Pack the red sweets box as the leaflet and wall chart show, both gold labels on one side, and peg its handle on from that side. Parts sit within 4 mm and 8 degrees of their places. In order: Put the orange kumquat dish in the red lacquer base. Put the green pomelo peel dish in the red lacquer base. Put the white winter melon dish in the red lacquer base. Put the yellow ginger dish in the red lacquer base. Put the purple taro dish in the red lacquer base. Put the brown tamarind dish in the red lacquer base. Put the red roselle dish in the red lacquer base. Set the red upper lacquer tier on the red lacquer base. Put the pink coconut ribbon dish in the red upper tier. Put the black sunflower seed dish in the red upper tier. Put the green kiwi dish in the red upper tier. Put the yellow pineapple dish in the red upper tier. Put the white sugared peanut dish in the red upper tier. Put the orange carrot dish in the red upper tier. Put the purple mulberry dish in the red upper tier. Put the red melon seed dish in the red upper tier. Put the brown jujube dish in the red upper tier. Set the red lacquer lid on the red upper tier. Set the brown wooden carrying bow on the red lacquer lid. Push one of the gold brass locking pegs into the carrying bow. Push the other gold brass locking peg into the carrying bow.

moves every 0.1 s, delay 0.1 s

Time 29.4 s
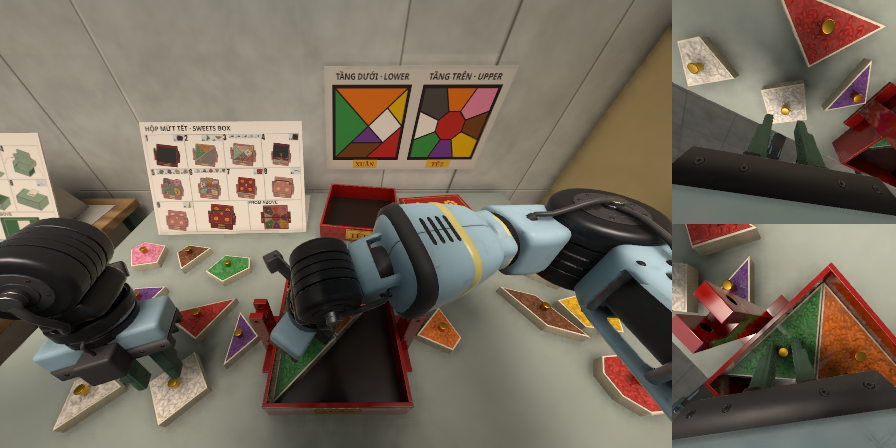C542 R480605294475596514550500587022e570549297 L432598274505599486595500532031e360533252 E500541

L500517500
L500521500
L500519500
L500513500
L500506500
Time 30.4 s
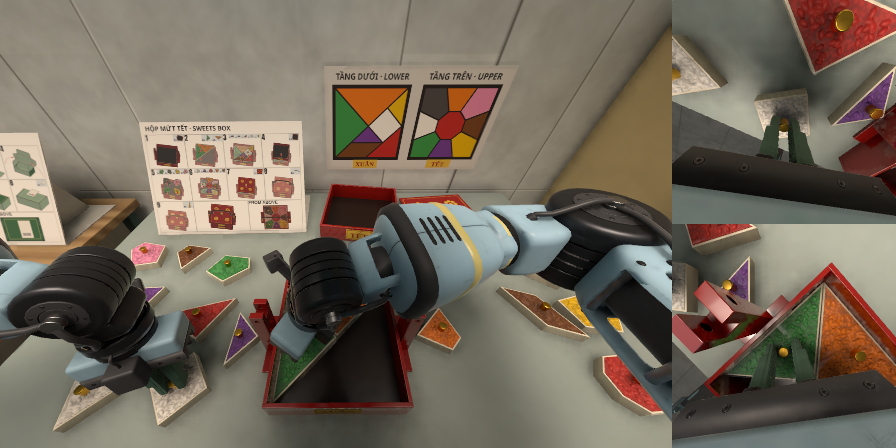C542 R480605294475596514550500587022e570549297 L432608274505599485595500532013e361537254 E500541

hold
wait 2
R500494499 L500494500
R502486500 L501485500
R509475502500503500500 L506473501500505500500
R518466505500506500500 L513463502500510500500e509479510
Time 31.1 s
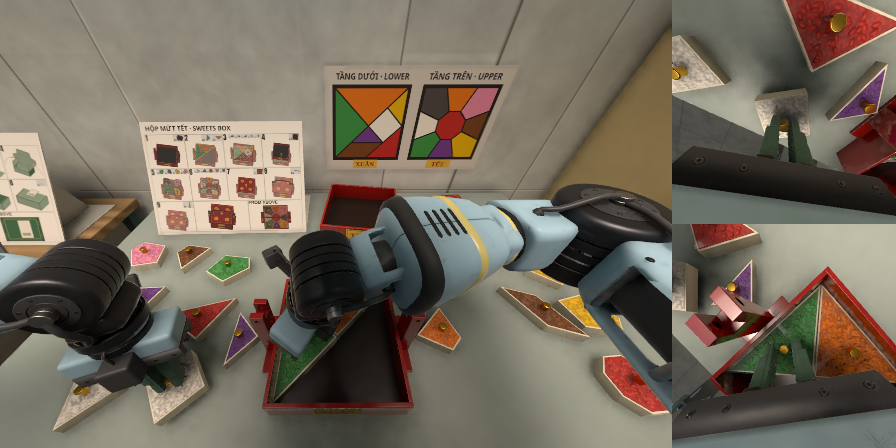C542 R481599294475596515551500586022e572546297 L433602275504599485596500530013e361534254 E500541

R528462507500508500500 L519456504500515500500e517472517
R535463509500509500500 L523453505500519500500e523470521
R540467511500510500500 L526454506500521500500e527470523
R544472512500511500500 L529455506500521500500
R547479512500511500500 L534461507499522500500
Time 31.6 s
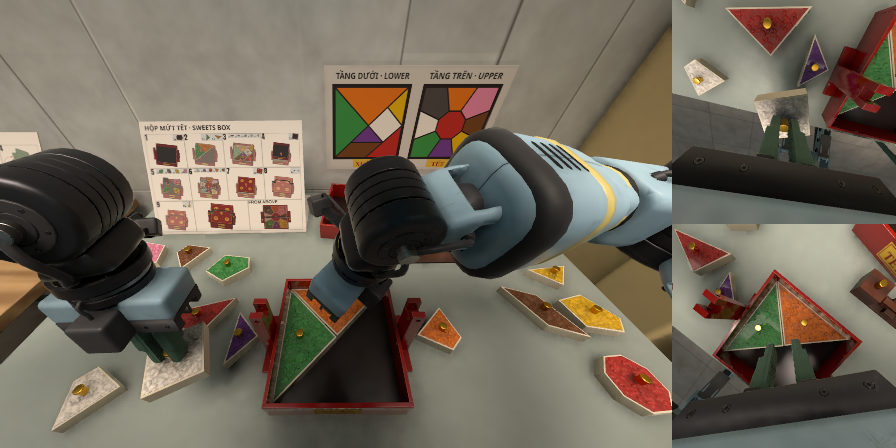C542 R500581299477595519565500576022e589536292 L446577277499599485600500496013e373518264 E500541

R550485513500511499503 L539466508499523500500
R552492514500510499500e544497475 L544475509500523500500e546478528
R552496514500510500500e544499472 L548483511500522500500e550482528
R552499513500510500500 L550492511500522500500e553490528
R553500514500510500500 L551500511500522500500e554496526
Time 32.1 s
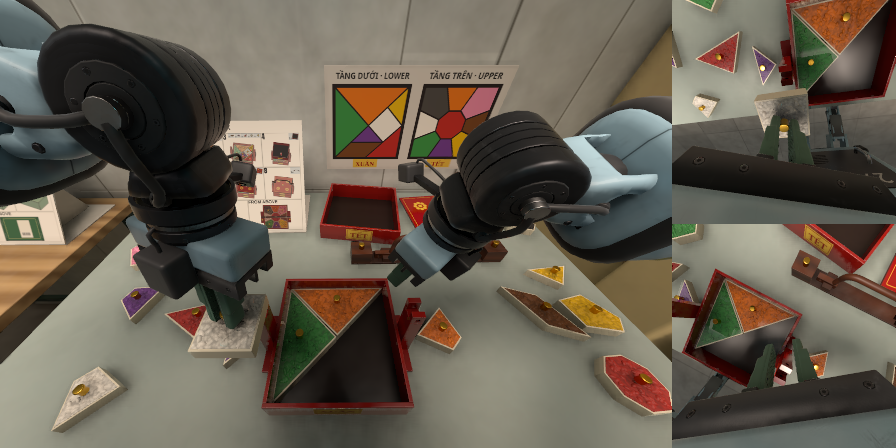C542 R528576306482595523579500562025e613535278 L470565283492599486589501455013e398508280 E500541

R553501514500510500500 L550510511501521499500
R553500513500510499500 L549518511501522499500
R552500513500510499500 L545525511500522499500
R552500514500510500503 L541532510500522500500
R552500514500510500500 L536538509501521500500
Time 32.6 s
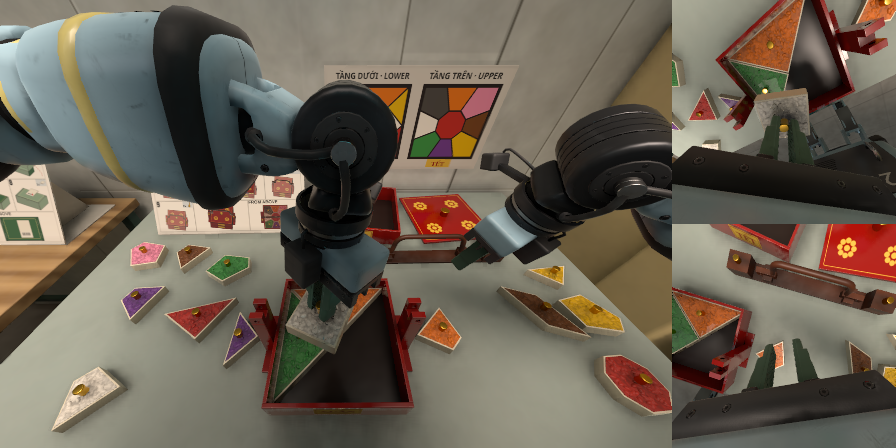C542 R557576313486596526589500546027e629539260 L495575289487599490564501423013e426514291 E500541

R553500513500510500500e518502470 L532541508501521499500e535523510
R553500513501510499500e515501472 L526541507500518499500e530522507
R552500513501510499500e512501475 L520540506500514499500
R552501513500510500500 L511536504
R552502514500511500503 L503530502501502500500
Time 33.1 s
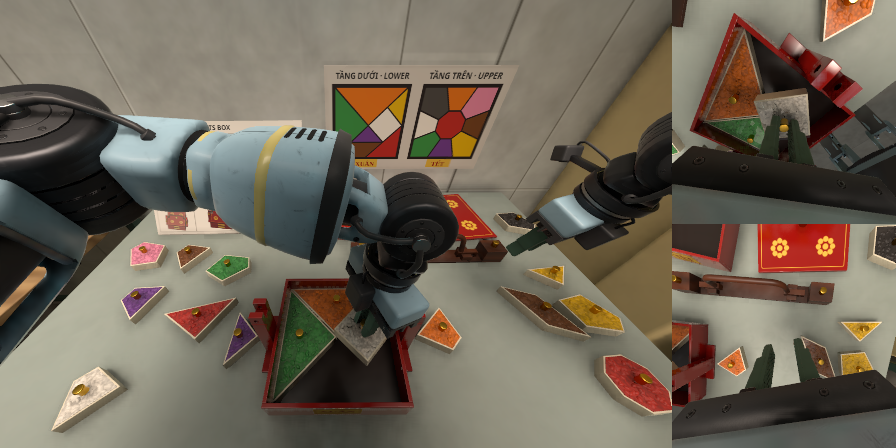C542 R585576320491595529596500529028e637541246 L507596292485599494539501408013e441526295 E500541

R551509513500511499500 L500523500
R550514513500510499500 L499517500
R548521512501511500500 L499509501
R544527511501511500500
R539531509500510500500
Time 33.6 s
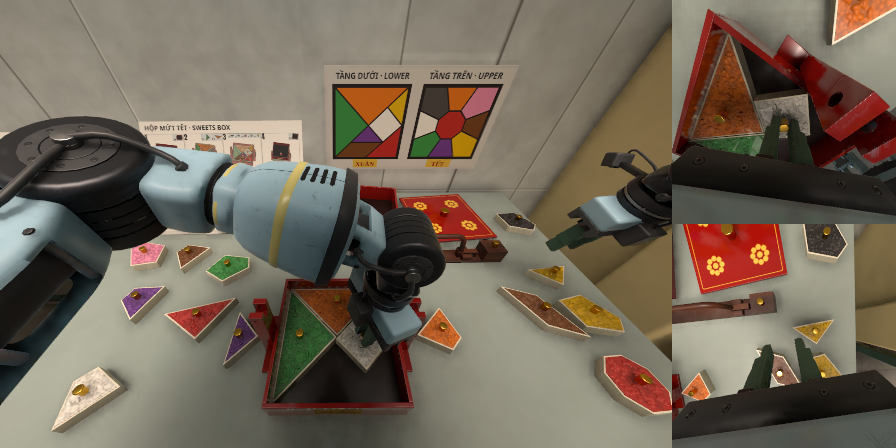C542 R612585327497595530600500509031e639544239 L507603292485599495539501408013e442530296 E500541

R531530508500509500500
R521523506501506499500 L500500500
R513515503501504499500
R506507501
hold
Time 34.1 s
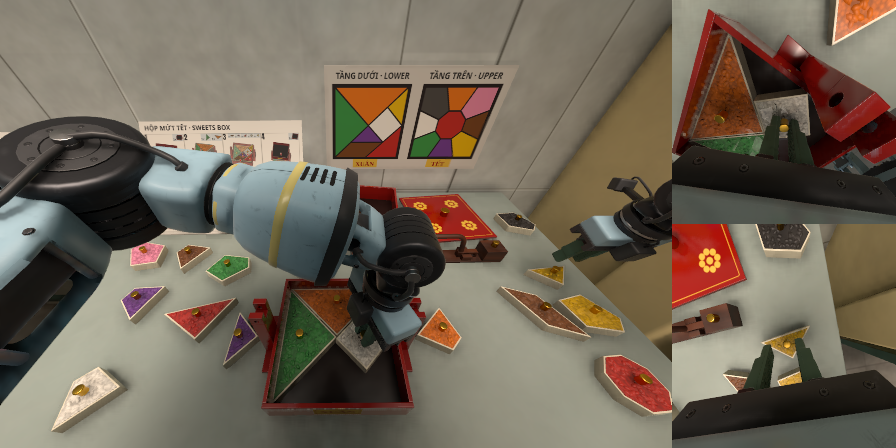C542 R622596330501595530600500499031e640546238 L507603292485599495539501408013e442530296 E500541

hold
hold
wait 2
L501500502
L502501503
L502502504
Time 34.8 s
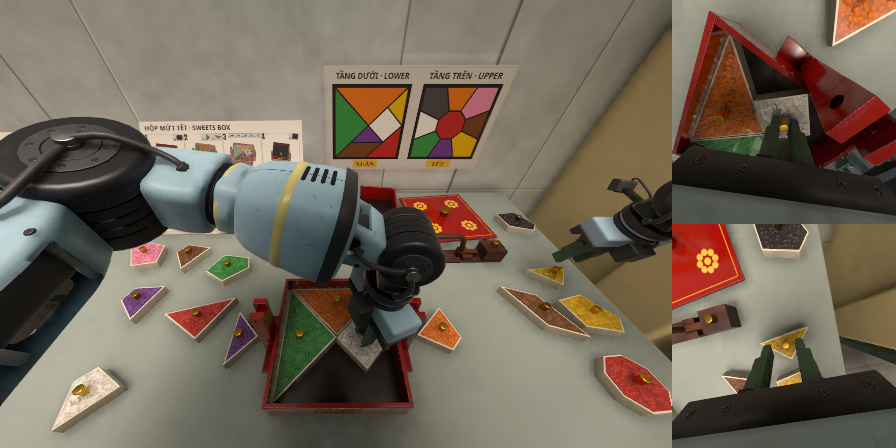C542 R622596330501595530600500499031e640546238 L508604293485599495539501408013e442530296 E500541

L502502504
L501503503
L500504501
L500503500
hold
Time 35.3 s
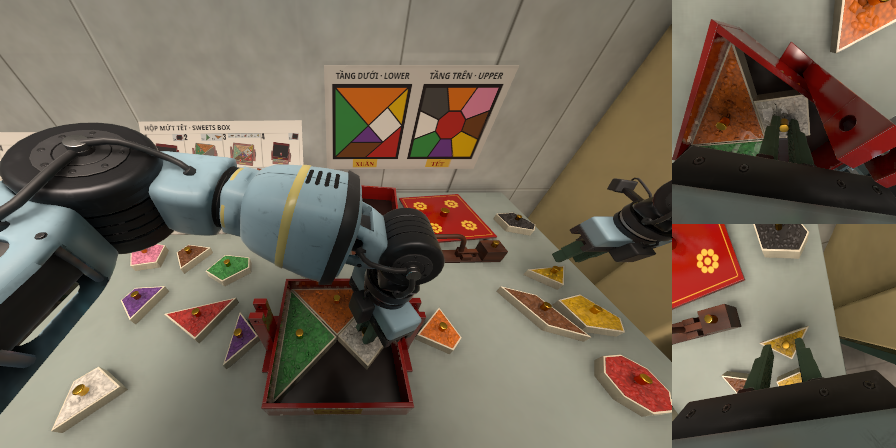C542 R622596330501595530600500499031e640546238 L508605294485599495539501408013e443532296 E500541

hold
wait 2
L500500500500501500510
hold
L500500500500500500500
hold
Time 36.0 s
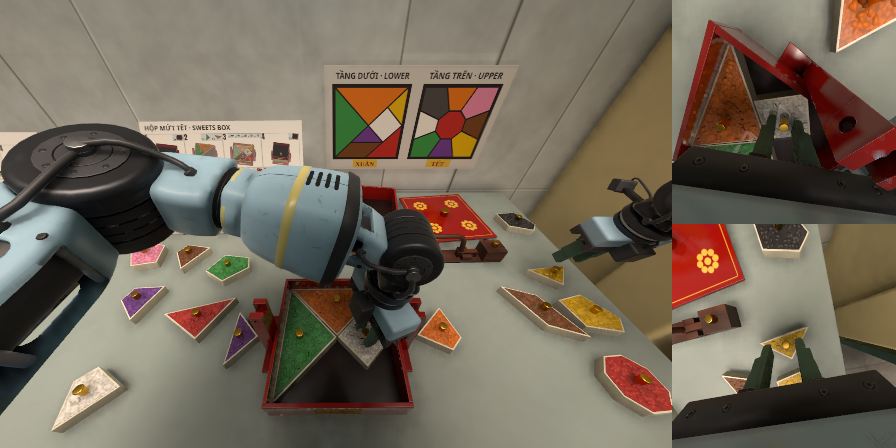C542 R622596330501595530600500499031e640546238 L508605294485599495539501408023e443532296 E500541

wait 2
R500505500500500500497
R500510500
R500517500
R500521500
R500519500
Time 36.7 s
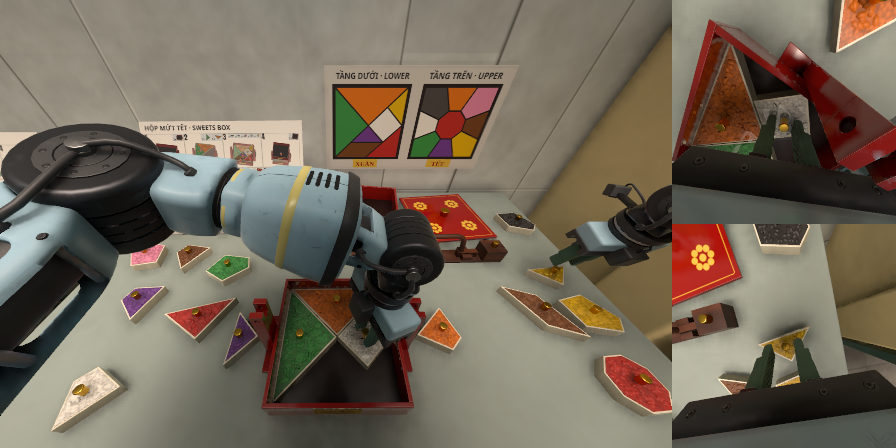C542 R622601330501595530600499499028e640548238 L508605294485599495539501408023e443532296 E500541

R500513500
R500506500
R500502500500500500497
R500500500500500500497
R500500500500500500475
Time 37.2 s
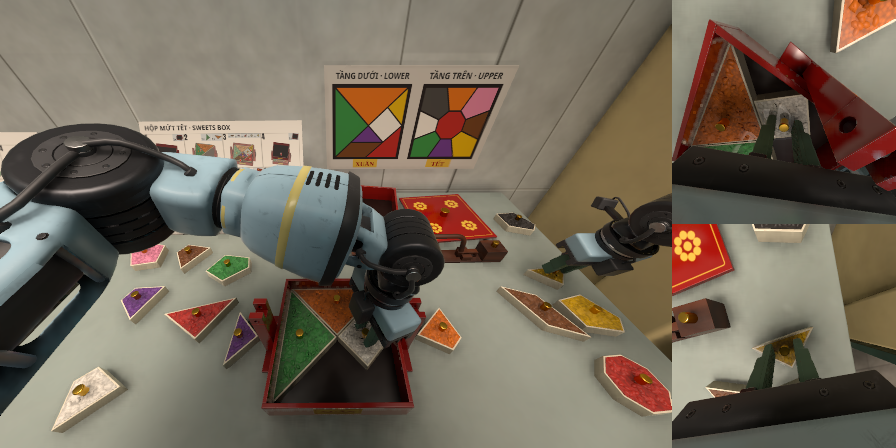C542 R622606330501595531600500499025e640549238 L508605294485599495539501408023e443532296 E500541

hold
hold
hold
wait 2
R500494500 L500493500
R499485499500501500500 L498484500
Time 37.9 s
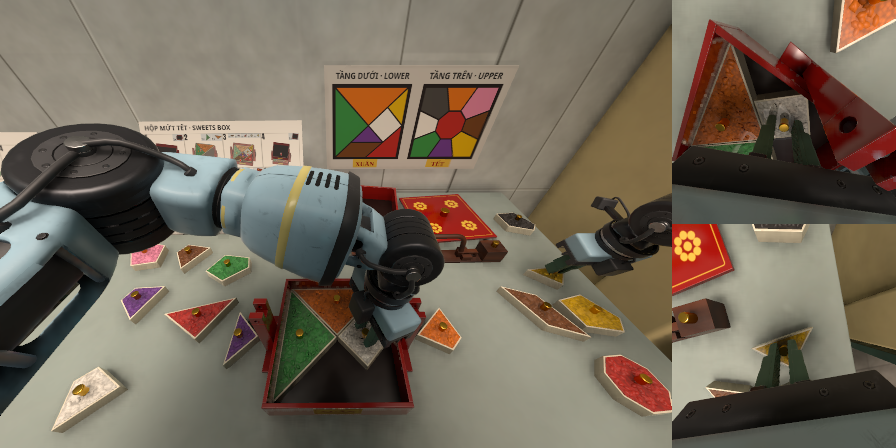C542 R622606330501595530600500499013e640548238 L508605294485599495539501408023e443531296 E500541

R492473497500505500500e501491499 L490473501
R484464495500511500500 L479464501500500499500
R476459492499516500500 L469459502501500498500
R471458490499518500500 L464460502500500498500
R468459489500520500500 L459465503500500498500
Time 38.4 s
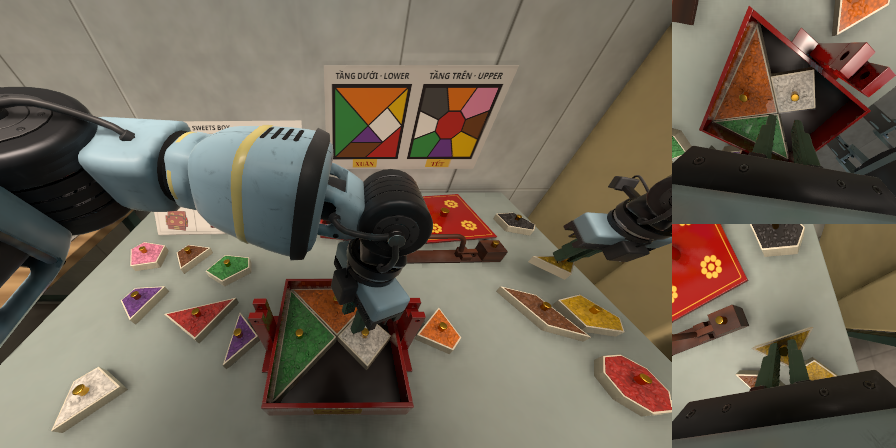C542 R615589327506595530598500481013e639544240 L498588295487599496539502408023e428521294 E500541

R465461488500521501500 L455470503e450484487
R461465487499522501500 L450476503501500498500e447487483
R457470485499522500500 L447482503501500498503
R454476484500522500500 L445490504
R452483483500522500500e482486531 L444496504500500499500
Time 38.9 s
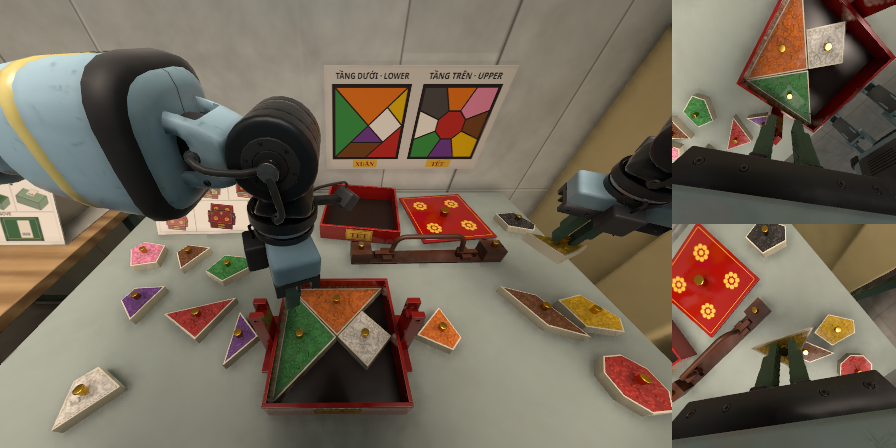C542 R594570320516595526583501445013e634538252 L472574296491600498539501408026e399517285 E500541

R450490483499522500500e480483532 L445499504500500498500
R448496482499521501500e475477532 L444500504501500498500
R448499482500521501500e473470528 L444501504
R449500481500521500500e470466526 L444501503500500499503
R449500481500521500500e464470528 L444500503501500498500
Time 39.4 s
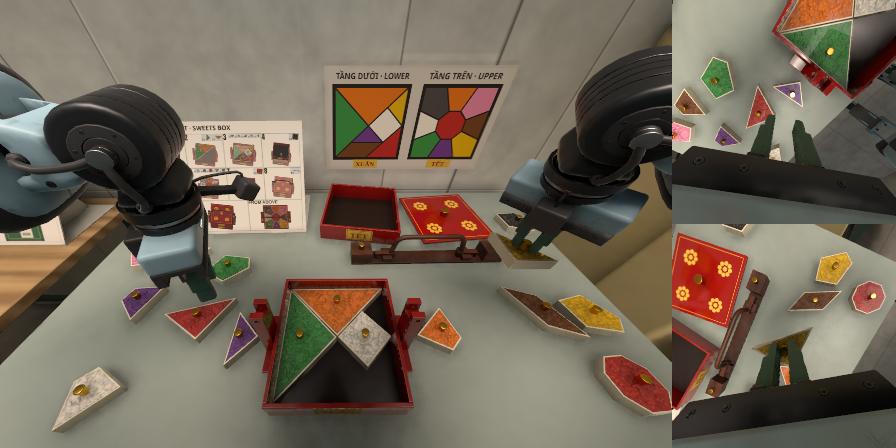C542 R567567310524595518555501417013e620525268 L442574297494600498539501408026e373524267 E500541

R448500481500520501500e461477528 L444499504
R449500482499520501500e458475524 L445500504501500499500
R450499482500521501500e455475521 L446501504501500498500
R449500482500521501500e453481520 L448502503
R448501481500520501500e452487519 L453504502500500499500
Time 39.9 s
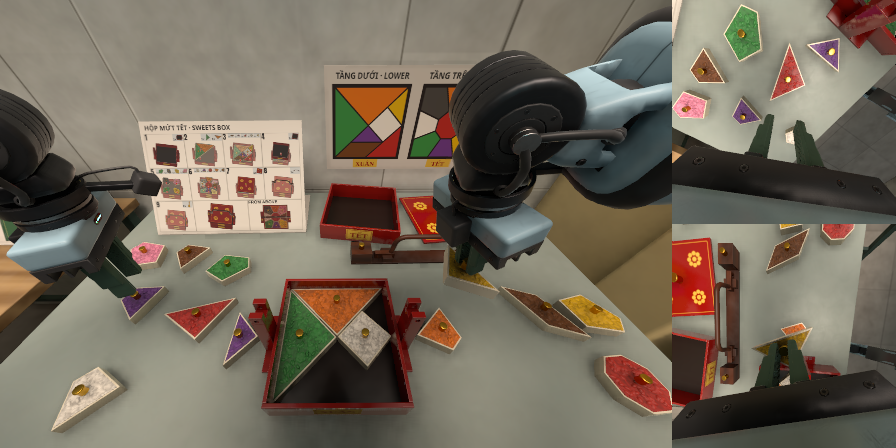C542 R540566300529596507520501402013e596512281 L413575299498600500539500408029e358533246 E500541

R452502483500519500500e454490516 L466505502
R457504485500518500500e459493512 L479506502
R470505489500514501500 L492504501501500500500
R482506493500509501500
R492504497
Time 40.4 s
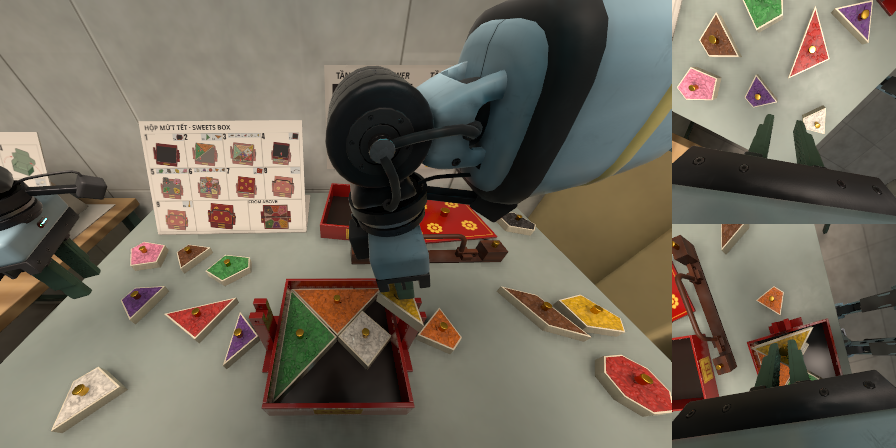C542 R518568292529596498490501401013e578509287 L400577299499600500539500408029e355536239 E500541

hold
L500500500
hold
B501500500
B509499500
B523498499
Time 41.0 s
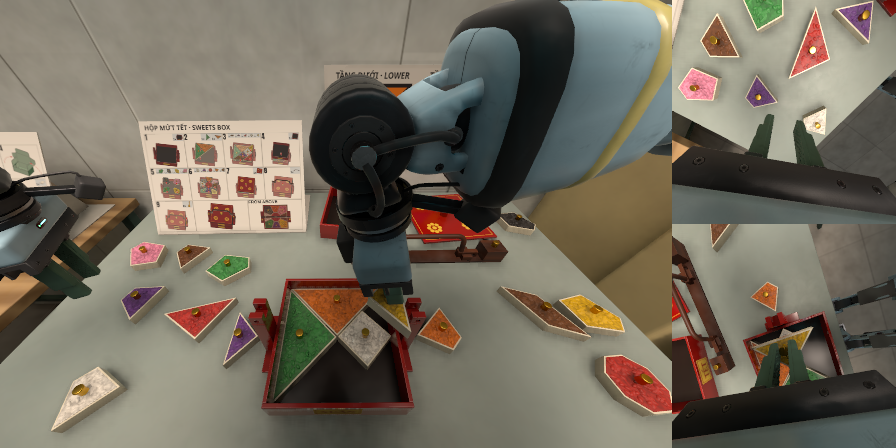C542 R517569292528596498488501401013e577509288 L400577299499600500539501408029e355536241 E500541

B533497499
B532498499
B520499500
hold
hold
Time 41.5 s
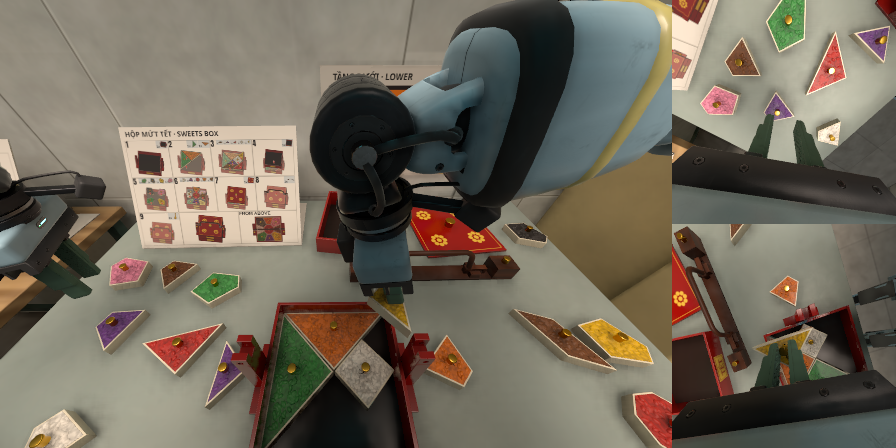C542 R517569292528596497488500401013e577509286 L400577299499600500539500408029e355536238 E500542

hold
hold
hold
hold
hold
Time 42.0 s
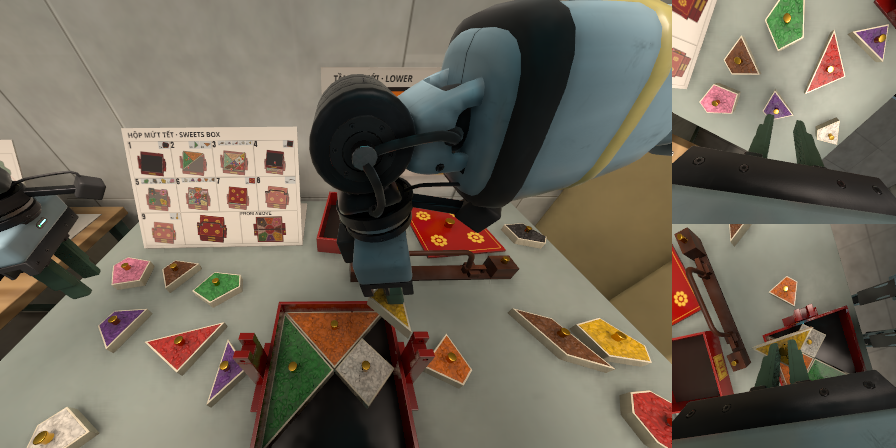C542 R517569292528596498488501401013e577509287 L400577299499600500539500408029e355536239 E500542

R500507500
R500516500
R500531500
R500542499
R500546499
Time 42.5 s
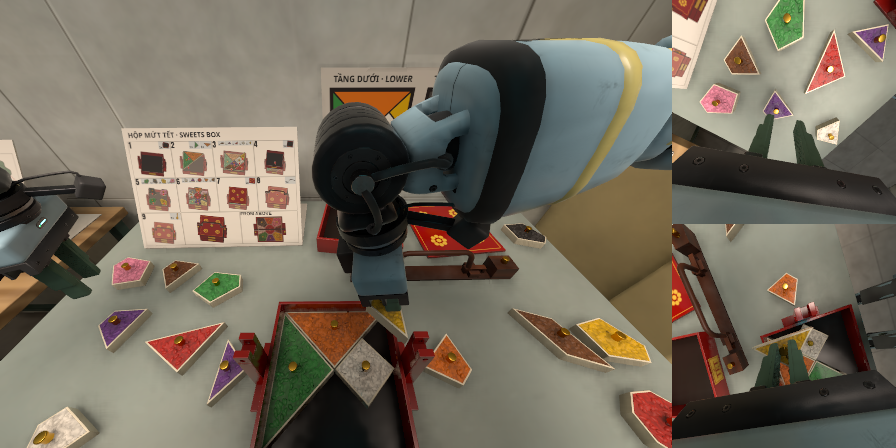C542 R517579292529596498488501401013e577515290 L400577299499600500539501408029e355536239 E500541

R500543500e495519508
R500533500
R499521500
R499510499
R500503500
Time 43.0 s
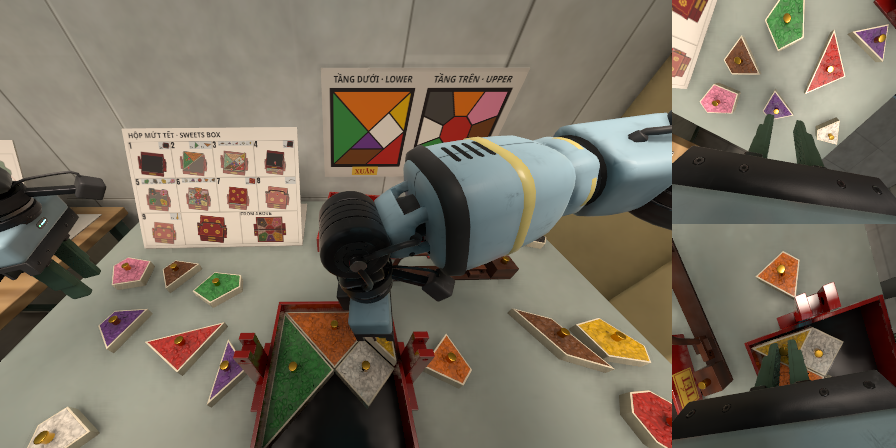C542 R516596292529596498488501401013e575523293 L400577299499600500539501408029e355536239 E500541

hold
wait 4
R501500501
R502500502
R503501502
R502503502
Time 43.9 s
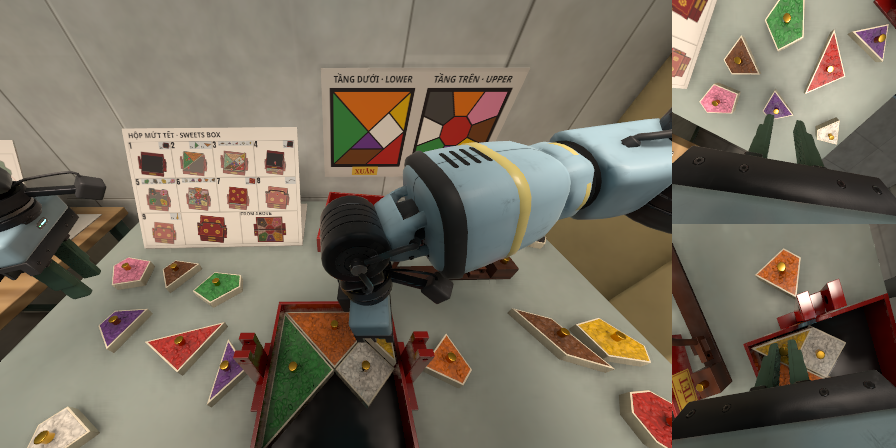C542 R517597292529596498488501401013e575523293 L400577299499600500539501408029e355536239 E500541

R501504501
R500505501
R500505500
R500505500
R500505500
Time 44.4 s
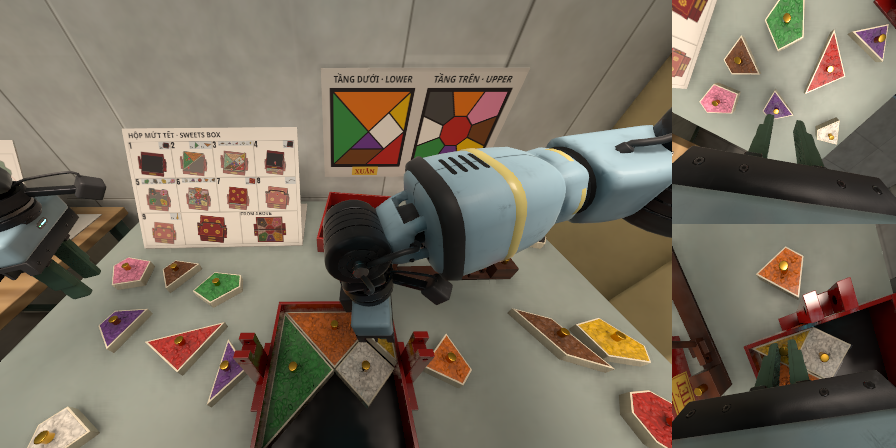C542 R518599293529596498488501401013e576524293 L400577299499600500539501408029e355536239 E500541

R500505500
R500505500
R500505500
R500505500
R500505500
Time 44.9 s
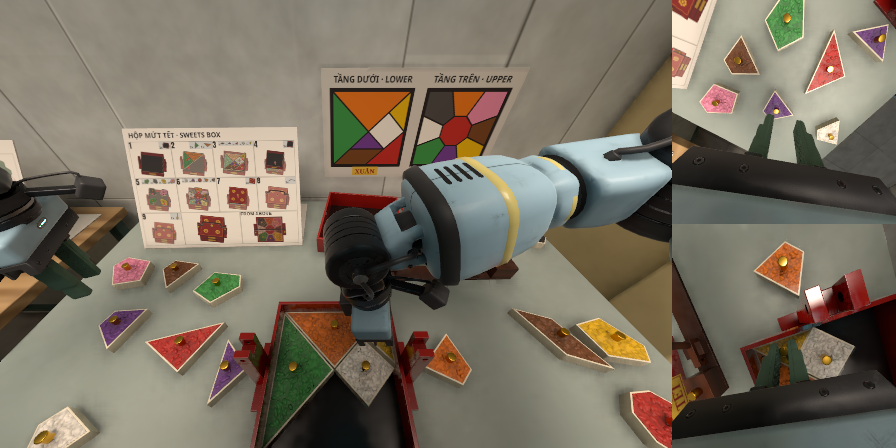C542 R518602293529596498488501401013e575526294 L400577299499600500539501408029e355536239 E500541

R500505500
R500505500
R500504500
hold
hold
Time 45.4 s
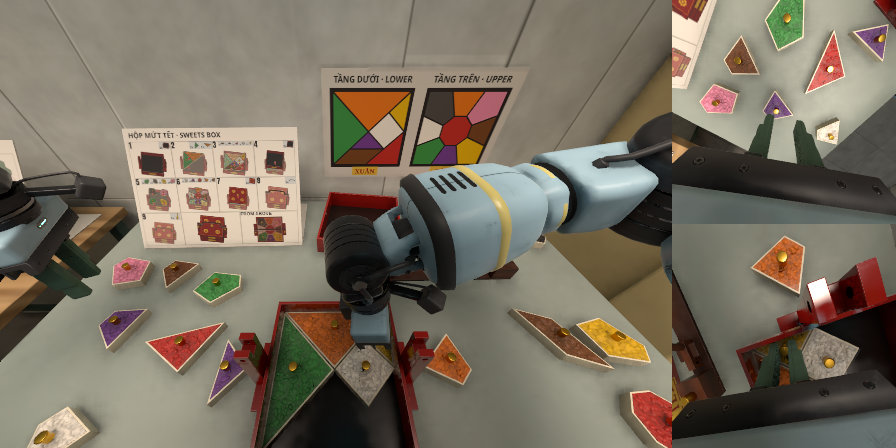C542 R518604293529596498488501401013e575527294 L400577299499600500539501408029e355536239 E500541

hold
hold
hold
R500500500500500500510
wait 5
R500493500 L506502498500501500500
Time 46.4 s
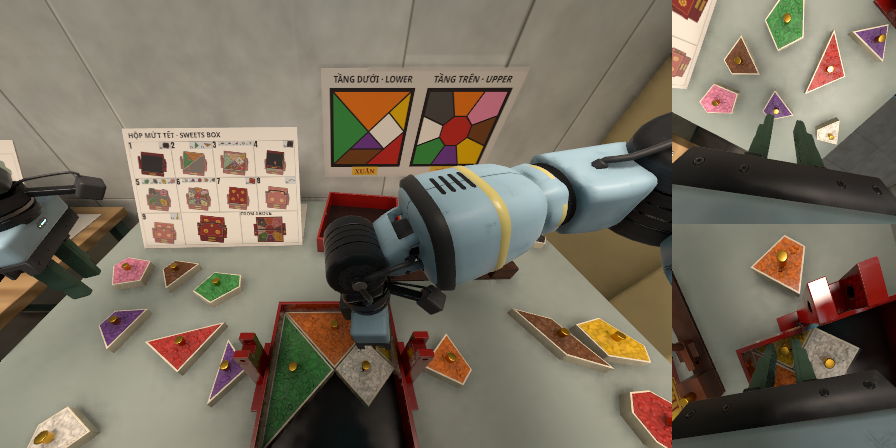C542 R518604293529596498488501401023e575527294 L400577299499600500539501408029e355536239 E500541

R500484500 L513504495500503499500
R500471500500499501500 L524507491501505498500
R500459500500497503500 L534510487501507497500
R503451500500496505500e517473487 L542512484501509496500
R509449500500496506500 L546514482501510496500
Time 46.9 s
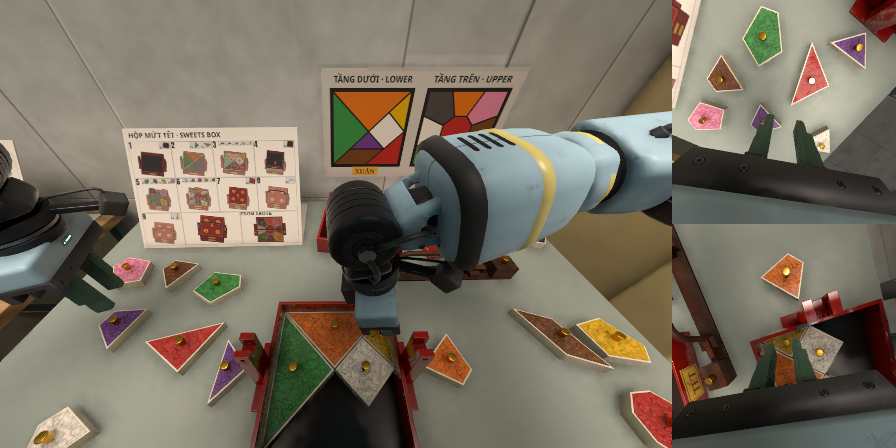C542 R518587293525597499492501400023e580518291 L414581294503600502529501404029e356536243 E500541

R520453501500495507500 L548514482501510495500
R532461501500494507503 L549514482501510495500e510496522
R543475501500495507500 L549514482501510495500e514494526
R550486501500496506500 L547515482500510495500e515496528
R553494501500496506500 L542518484500509496500e517498529
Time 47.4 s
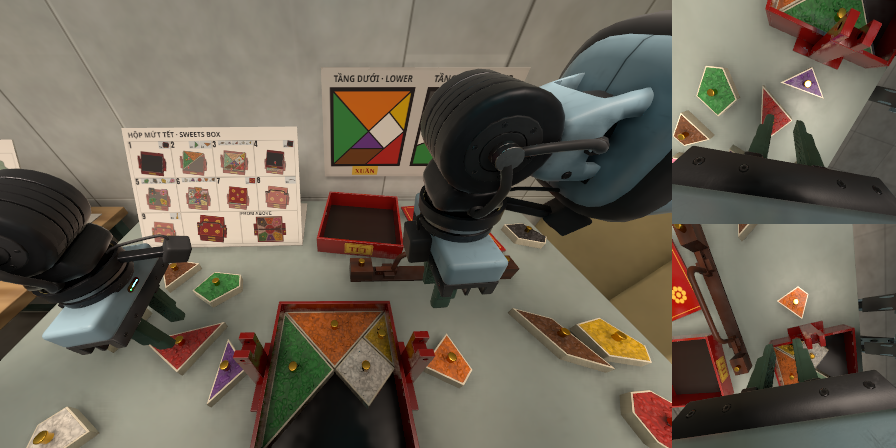C542 R536569293512599501501501400026e605515277 L440589285512599502510501401029e362534256 E500541

R553499501499496506500 L536520486500508496500
R554501501499496505500 L524518491500505497500
R553502501500496505503 L511513496
R553505501500496505500e538523454 L503507499
R552511500499496505500e531523455 L501502499
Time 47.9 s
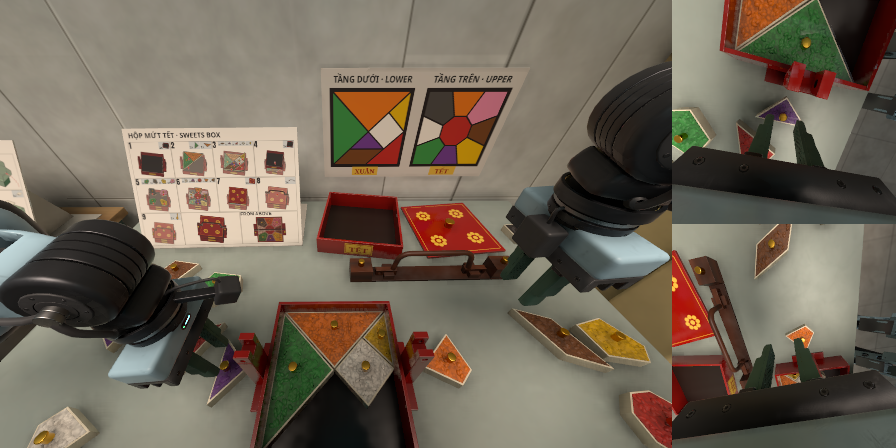C542 R565570294501600501508501400029e631528255 L451597281515599501503501400029e368536265 E500541

R550518501499495506500e525525457
R548524501499495506500 L500500500500501500500
R543531501499496505500
R538536500499496505500 L499500501500500500500
R533537500499496505500
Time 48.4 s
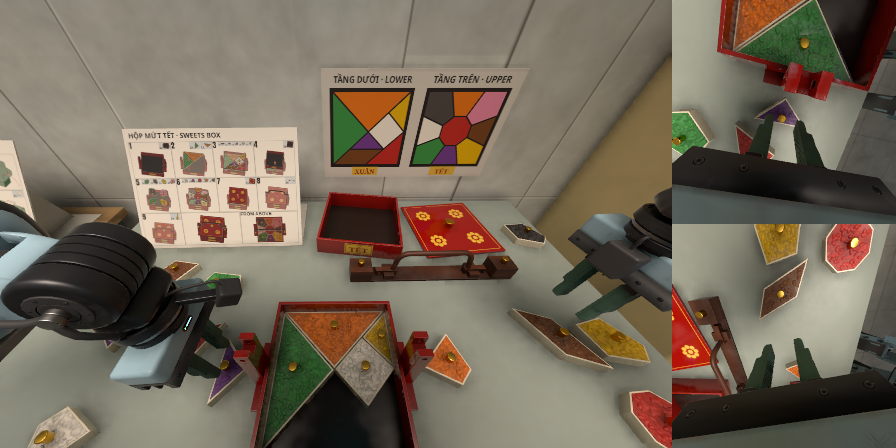C542 R590584294490599499517500401029e641541234 L451597281516599501502501400029e368536264 E500541

R529535501500497504500
R521527501500498503500
R513516500500498502500
R506507500
hold
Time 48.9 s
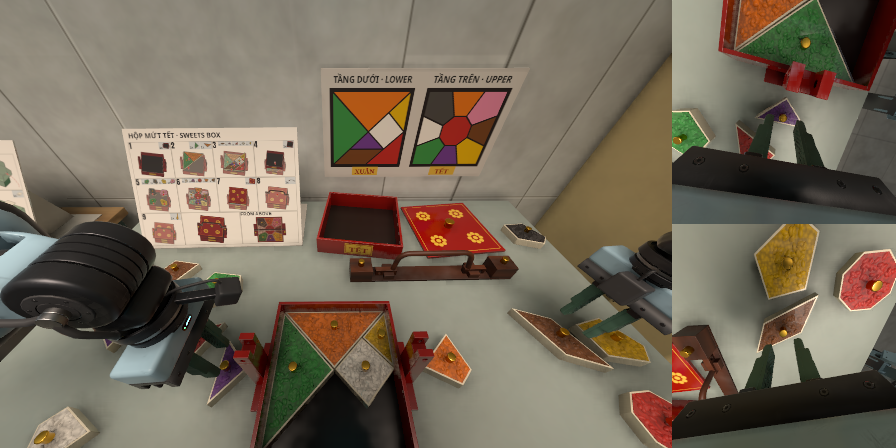C542 R600596294484599497521501402029e642545227 L451597281516599501502501400029e368536264 E500541

hold
hold
L500505500
L500510500500500500497
L500517500
L500521500
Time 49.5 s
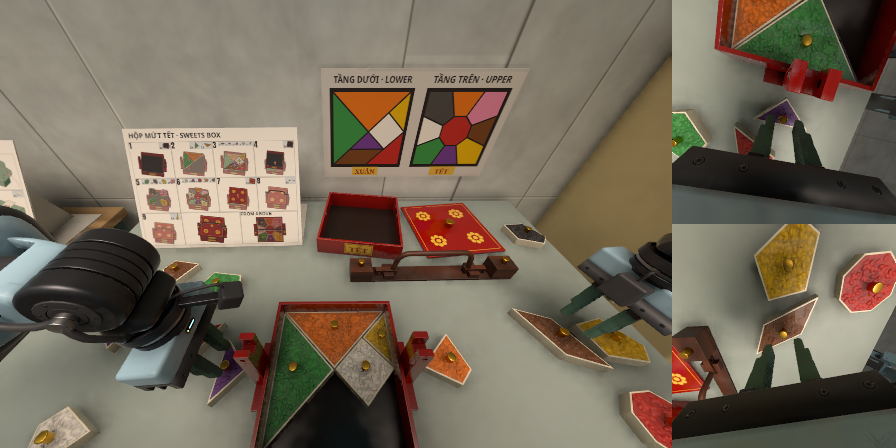C542 R600596294485599498521501402029e642544227 L451601281515599501502501400026e368538265 E500541

L500519500
L500513500
L500506500
hold
L500500500
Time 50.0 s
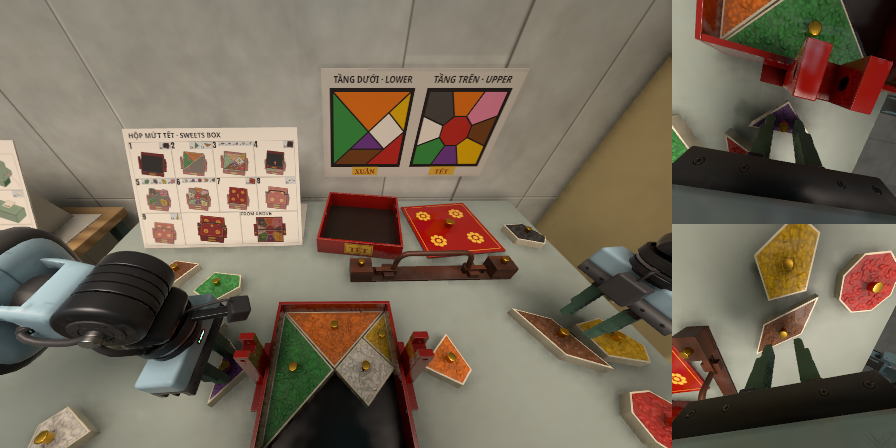C542 R600596294485599498521501402029e642544227 L451607281515599501502501400026e368542266 E500541

L500500500500500500474
hold
hold
hold
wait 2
L500493500
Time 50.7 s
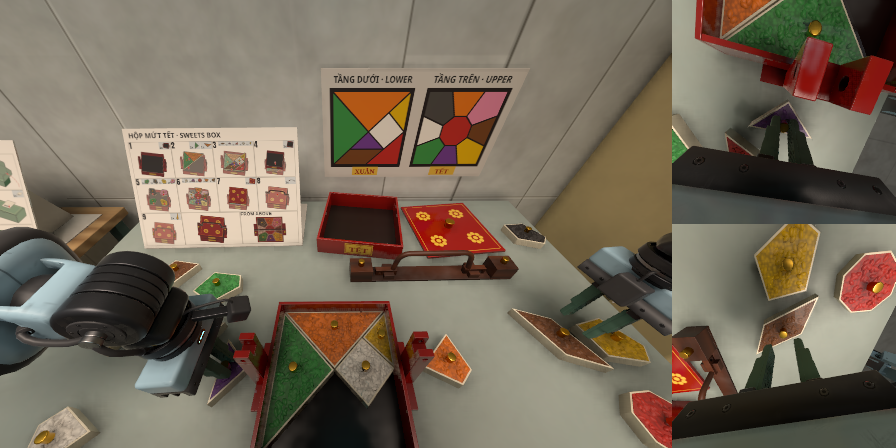C542 R600596294485599498521501402029e642544227 L451607281515599501502501400012e368542266 E500541

L500484500500499500500
Re500501500 L500469500500494500500e499482496
L500457500500488500500e498475494
L500448501500483500500e499473493
L500445501500479500500e503472494
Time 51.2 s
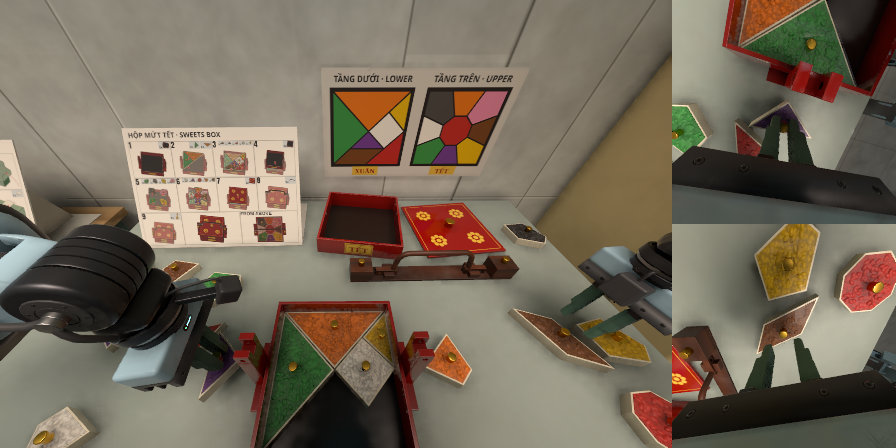C542 R600596294485599497521501402029e642545227 L451592281516599504514501401012e367532263 E500541

L502444500500477500500e505470495
L506445499499476500500e509468498
L515449497499473500500e518466506
R500500500 L526456495500471500500e528472519
L539471492500472500500e541478532
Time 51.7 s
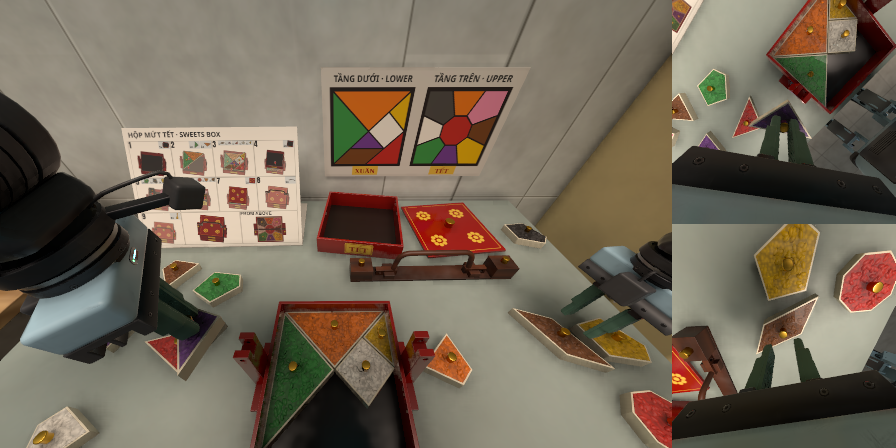C542 R600596294485599498521501402029e642544227 L455563280513599510557501418012e375515265 E500541

L548489490499473500500e550477534
L550507489500474500500e556477531
L548521489500474500500e558489531
L541533490500474499500e554499528
L535542492500475499500
